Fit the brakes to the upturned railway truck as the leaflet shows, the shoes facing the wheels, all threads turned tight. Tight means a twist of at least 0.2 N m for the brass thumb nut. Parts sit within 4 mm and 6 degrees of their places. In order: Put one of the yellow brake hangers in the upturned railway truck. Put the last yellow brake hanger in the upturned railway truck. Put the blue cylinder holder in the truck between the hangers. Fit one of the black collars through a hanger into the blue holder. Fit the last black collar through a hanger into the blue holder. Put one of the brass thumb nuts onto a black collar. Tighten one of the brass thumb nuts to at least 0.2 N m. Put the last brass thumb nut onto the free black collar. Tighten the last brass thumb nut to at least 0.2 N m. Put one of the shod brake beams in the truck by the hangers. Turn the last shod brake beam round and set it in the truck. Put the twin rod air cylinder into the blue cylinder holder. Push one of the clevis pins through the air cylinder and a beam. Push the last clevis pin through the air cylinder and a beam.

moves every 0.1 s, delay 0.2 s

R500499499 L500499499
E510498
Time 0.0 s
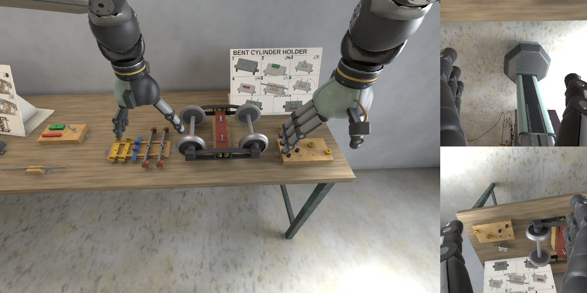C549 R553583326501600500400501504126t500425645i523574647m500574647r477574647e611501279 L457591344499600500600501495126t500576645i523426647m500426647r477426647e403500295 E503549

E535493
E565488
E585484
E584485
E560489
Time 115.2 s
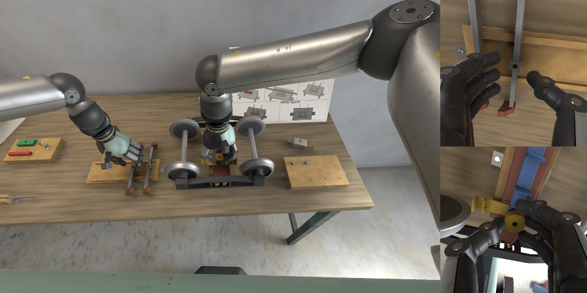C555 R499641340503600502594496533021t500481645i523510645m500520647r477512646e562538320 L423655344512599500401512496032t500525645i523476646m500476647r477476646e374552290 E501554

R501500499500555500500t500504499i500501501m500491498e496501500
R501499499500555500500t500506498m500490497e498500500
R501499499500555500500t500508498i500499500m500489497r500499500e501505501
R502500499499555500500t500509497e502504501
R502500499499555500500t500508497e504506501
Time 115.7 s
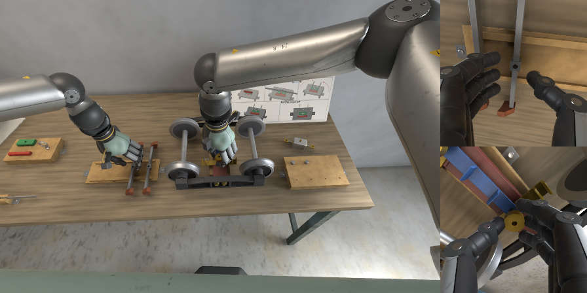C555 R499641341504600499576496435021t500481645i523512646m500519647r477513646e561538320 L423655344512599500401512496032t500525645i523476646m500476647r477476646e374552290 E501554

R502500498500555500500m500491498e502502500
R502500498500556500500t500507498m500491497
R501499498500556500500r500501500e504503500
R501500498499556500500e504502500
R501500498499555500500t500507498
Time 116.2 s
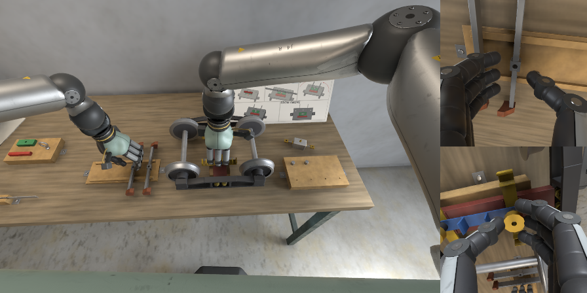C555 R500641341500600496473497404021t500481645i523511646m500519647r477512646e564540320 L423655344512599500401512496032t500525645i523476646m500476647r477476646e373552290 E501554

R501500497500555500500i500501500e505503500
R501500497500555500500
R501499497500556500500e503502500
R501500497499556501500e503502500
R501500497500555501500t500508498i500499500r500499500e503503500
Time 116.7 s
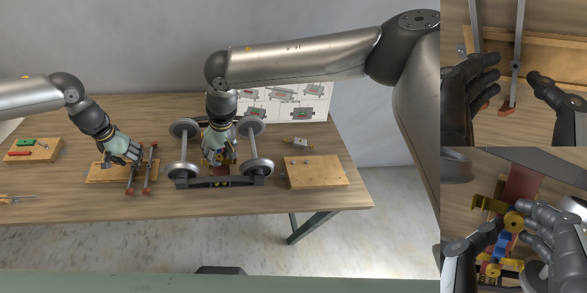C555 R500641341498600498406497465021t500480645i523511646m500519647r477513646e566541320 L423654344512599500401512496032t500525645i523476646m500476647r477476646e373552290 E501554

R500500497500555500500t500508497m500491497e500501500
R500500497500555500500
R500499498500555500500t500507498e498500500
R500500498499555500500t500505499m500493498e498501501
R499500498500556500500t500501500m500497500
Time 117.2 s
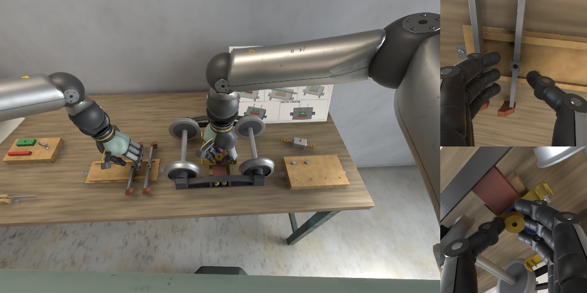C555 R500641340497600501422497562020t500481645i523511646m500519647r477512646e568542320 L423654344512599500401512496032t500525645i523476646m500476647r477476646e373552290 E501554

R500500498500552500500t500499500i500501500m500499500r500501500e497510501
R500500498500532501500m500501500
R501499499500512500500t500499500i500502500r500502500
Rt500499500i500502500m500500499r500502500
Rt500497499i500504500m500502499r500504500
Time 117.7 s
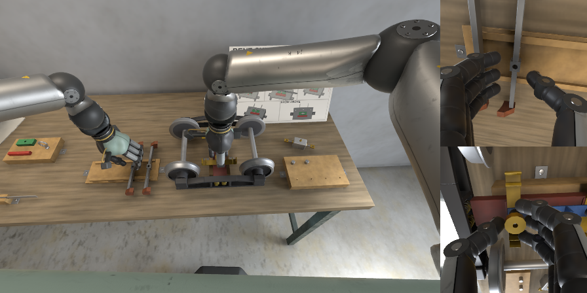C555 R500641340499600503491497600024t500480645i523511646m500521648r477512646e568545321 L423654344512599500401512496032t500525645i523476646m500476647r477476646e374552290 E501554

Rt500493499i500509500m500506499r500509500
Rt500495500i500510501r500509501
Rt500497500i500508501m500502500
Rm500499500r500504501
R501497499499494500500m500498500
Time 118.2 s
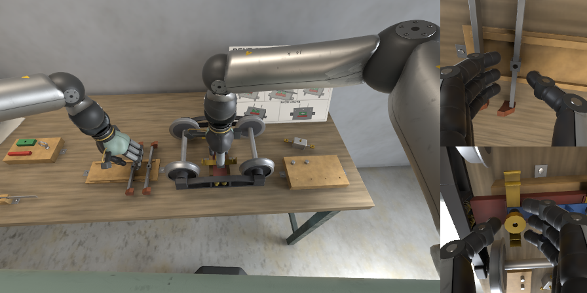C555 R500641340499600503491497600034t500475645i523520646m500526647r477521646e567545321 L423654344512599500401512496032t500525645i523476646m500476647r477476646e373552290 E501554

R502493500498483499500m500498500e493483499
R502492500498468499500i500501500e490475498
R502494499499453499500
R502498499500445500500
R502499499500443500500
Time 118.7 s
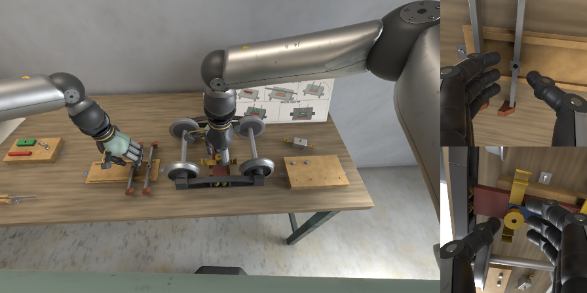C555 R500639340500600500448500585032t500475645i523524647m500524647r477524647e565537320 L423655344512599500401512496032t500525645i523476646m500476647r477476646e374552290 E501554

R502499500500443500500
R501499499500443500500
R501499500501442500500
R501499499501441500500
R501499499500442500500e490484496
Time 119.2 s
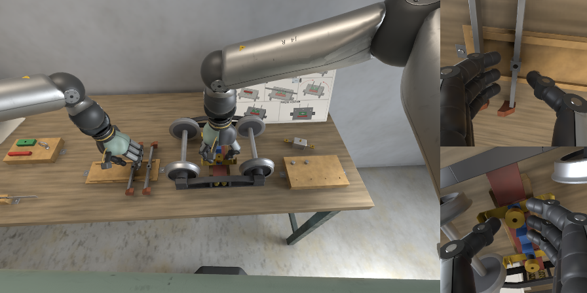C555 R500639341500600500400500506032t500475645i523524647m500524647r477524647e563532319 L423655344512599500401512496032t500525645i523476646m500476647r477476646e373552290 E501554

R501499499500443500500
R501499500500442500500
R501499499500442501500e488485495
R501499499500442501500
R501499499501442500500
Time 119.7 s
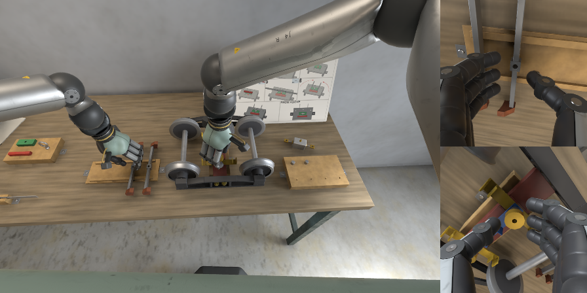C555 R500639341501600500449500414032t500475645i523524647m500524647r477524647e558524317 L423655344512599500401512496032t500525645i523476646m500476647r477476646e374552290 E501554

R501499499501443500500
R500499499500442500500e491493496
R500499498500442500500e495498499
R501499498500442501500e499500500
R501500499500442501500e500502501
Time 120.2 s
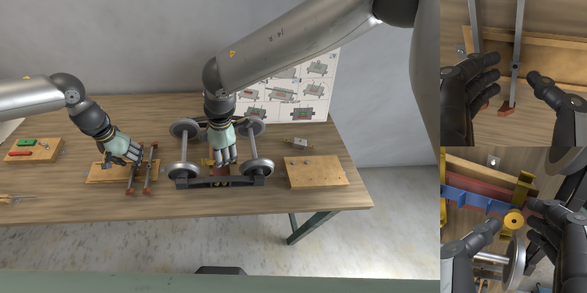C555 R500639341501600500552499415032t500475645i523524647m500524647r477524647e552517314 L423655344512599500401512496032t500525645i523476646m500476647r477476646e374552290 E501554

R501500499500442500500e498502500
R501499498501442500500e499502501
R501499498501442500500e501502501
R501499498500442500500
R501499498500442500500e498500500
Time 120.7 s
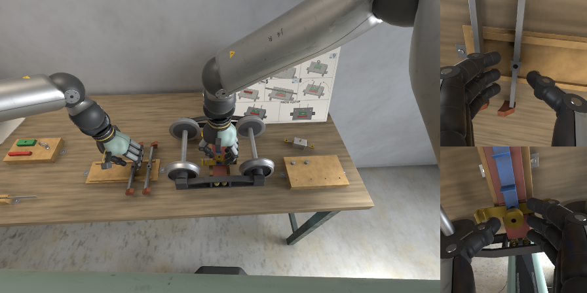C555 R500639341500600500600500507032t500475645i523524647m500524647r477524647e552517314 L423655344512599500401512496032t500525645i523476646m500476647r477476646e374552290 E501554

R502499498500442501500
R502501499500443501500
R502503499500449500500t500504500i500497500m500496500r500496500
R501505498500460500500t500505500i500495500m500495500r500495500
R501505499500476500500t500505500m500495500r500494500
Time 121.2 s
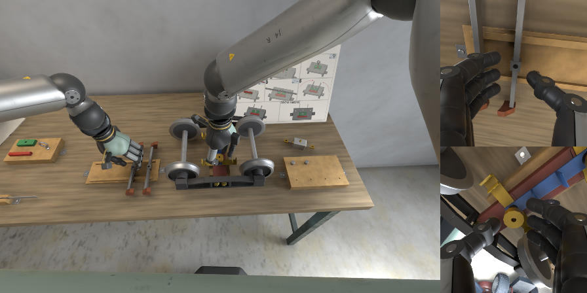C555 R500640340500600500534500594031t500475645i523523647m500523647r477523647e548514312 L423655344512599500401512496032t500525645i523476646m500476647r477476646e373552290 E501554

R501502499500489500500t500505500i500495500m500499500r500494500
R501500499t500505500i500495500
Rt500509497i500496499m500494498r500496498
Rt500518492i500493497m500488496r500492496
R501500499501514501500t500522489i500491496m500485495r500491496
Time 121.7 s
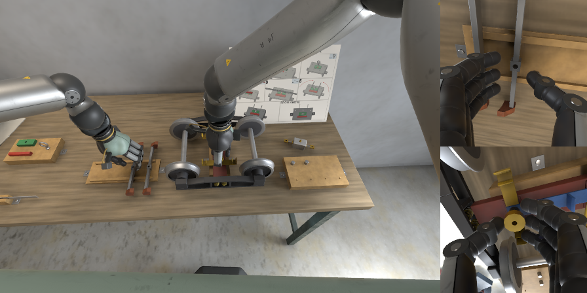C555 R500642340501600499512501599024t500480645i523517647m500522647r477516647e546513311 L423655344512599500401512496032t500525645i523476646m500476647r477476646e374552290 E501554

R500500499501537501500t500520490e517517510
R499499500500552500500t500519491i500494498m500482494r500495498e527529515
R500499501500558500500t500518492i500497499r500497499
R501499502500559500500t500517493i500499500
R501499501500559500500r500500501
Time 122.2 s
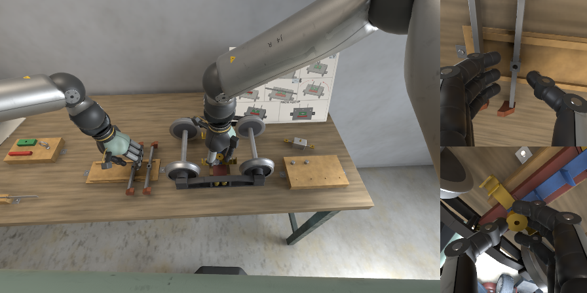C554 R499642340500600500563500578020t500485643i523507643m500522647r477506642e552519315 L423655344512599500401512496032t500525645i523476646m500476647r477476646e374552291 E501554

R501499501500560500500t500516493m500483495
R502500501500559500500t500515494r500501501
R502500501500559500500t500513495i500501501r500502501
R503499500500559500500t500512496m500484496
R503500500500559500500t500511496i500503501m500486496r500502501
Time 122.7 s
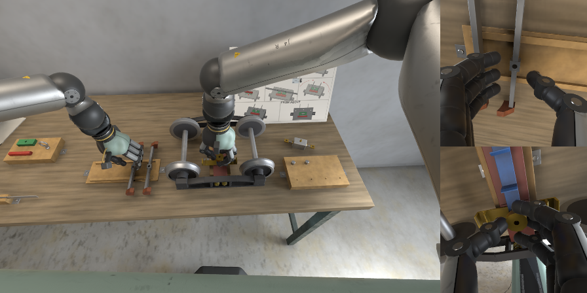C555 R499641340500600500596500471020t500484644i523507643m500522647r477506643e560531319 L423655344512599500401512496032t500525645i523476646m500476647r477476646e374552290 E501554

R503500499499559500500t500510496r500502501e503511502
R502500499499559500500t500509496i500503501m500490497r500503501
R502500499500558500500t500508497i500503501m500489497
R503500498500558500500
R503500498499559500500t500509496i500501500e500507501
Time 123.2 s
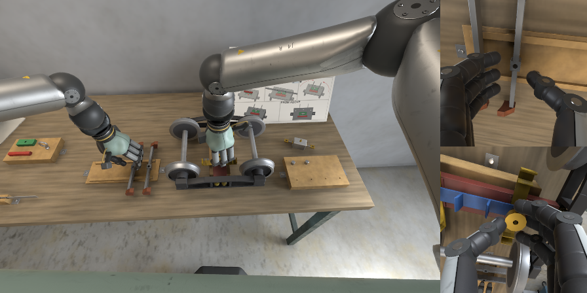C555 R499641341500600500528500404021t500483645i523510644m500521647r477509644e563537320 L423655344512599500401512496032t500525645i523476646m500476647r477476646e374552290 E501554

R502500498499559500500t500511496e498501500
R502500498500558500500i500499500m500488497r500499500e499503500
R502500497500558500500t500512495m500488496e499501500
R502500497499558500500t500513495i500498499m500487496r500498499e499502501
R501500497499559500500e497498500
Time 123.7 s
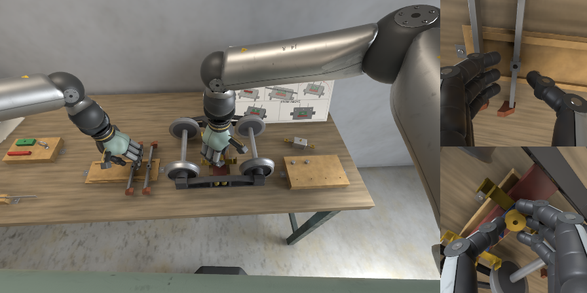C555 R500641341500600500429500430021t500482645i523511645m500521647r477510645e565540320 L423654344512599500401512496032t500525645i523476646m500476647r477476646e373552290 E501554

R501501497499558500500t500512496i500499500
R501500497500557500500e499501500
R500500497500558500500e499502501
R500500497500559500500e498498500
R500500498500558501500t500510496r500501500
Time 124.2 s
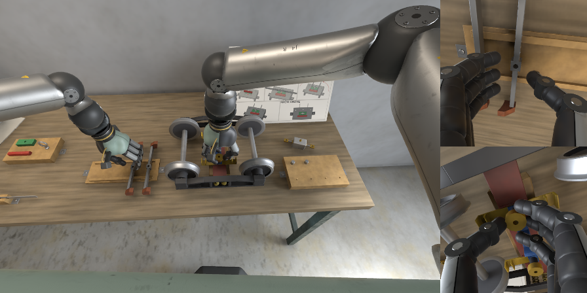C555 R500641341501600500405500531020t500483645i523510644m500521647r477508644e565541320 L423654344512599500401512496032t500525645i523476646m500476647r477476646e373552290 E501554

R499500498500557500500t500505498m500494498e501511501
R499500498499558500500t500500499m500500501r500499500
R500500499500545500500t500499500i500501500m500501500r500501500e501507501
R500500499500522500500
R500500499i500502500m500501499r500502500
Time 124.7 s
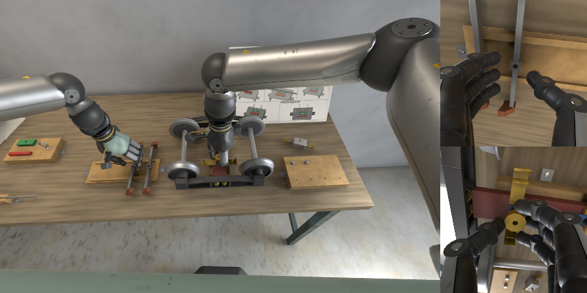C554 R500642341501600499481501598023t500481645i523510644m500522648r477508644e566544321 L423655344512599500401512496032t500525645i523476646m500476647r477476646e373552290 E501554

Rt500500499i500502500m500502500r500502500
Rt500496500i500506501m500505500r500506501
Rt500494500i500510501r500511502
Rt500493500i500510502m500502500r500511502
Rt500497500m500499500r500508502
